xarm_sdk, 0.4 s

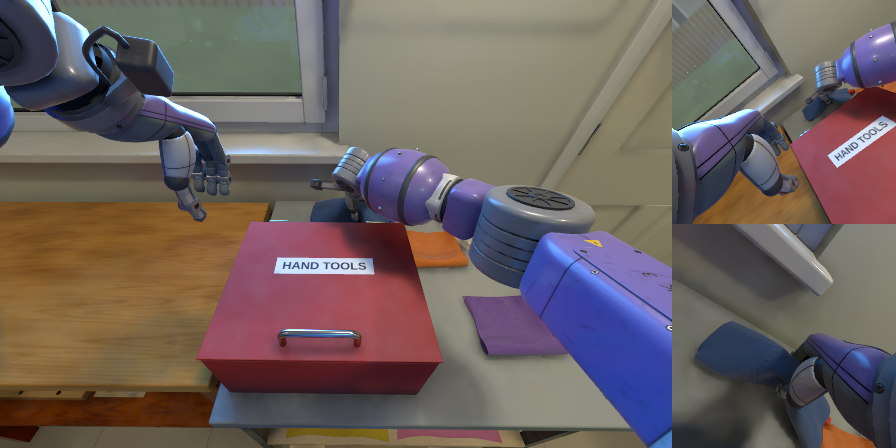R 689 -55 898, -3 -6 -100, 98 -20 -2, 0, tips 16 44 121, 20 59 124, 4 59 124, -12 65 121. L 425 162 1153, -4 0 -100, -100 8 4, 40, tips 15 -20 124, 21 -75 125, 4 -75 125, -13 -75 122. Base. Head 0 42. Camera 161 0 1345, 74 0 -67, 0 -100 0
right.set_servo_cartesian([689.3, -55.3, 897.8, -178.9, 3.9, 78.3])
right.set_gripper_position(1)
right.move_thumb(16.1, 43.8, 120.8)
right.move_index(20.2, 58.6, 124.1)
right.move_middle(4.5, 59.1, 123.9)
right.move_ring(-12.2, 65.3, 120.7)
left.set_servo_cartesian([425.2, 161.5, 1152.9, 177.9, 0.0, -94.8])
left.set_gripper_position(354)
left.move_thumb(14.6, -19.7, 124.1)
left.move_index(21.4, -74.6, 125.1)
left.move_middle(3.9, -74.6, 125.1)
left.move_ring(-12.7, -74.7, 121.9)
base.move(0.0, 0.0, 0.0)
head.move(-0.1, 41.9)

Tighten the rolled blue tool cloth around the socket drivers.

right.set_servo_cartesian([688.2, -54.9, 923.0, -179.1, 6.2, 78.3])
right.set_gripper_position(0)
right.move_thumb(17.3, 54.8, 115.8)
right.move_index(19.9, 49.7, 121.0)
right.move_middle(4.6, 55.6, 122.2)
right.move_ring(-12.2, 64.7, 120.7)
left.set_servo_cartesian([424.7, 161.5, 1152.9, 177.9, 0.0, -94.8])
left.set_gripper_position(355)
left.move_thumb(14.8, -20.3, 124.1)
left.move_index(21.4, -74.1, 125.0)
left.move_middle(3.9, -74.1, 125.1)
base.move(0.0, -0.1, 0.0)
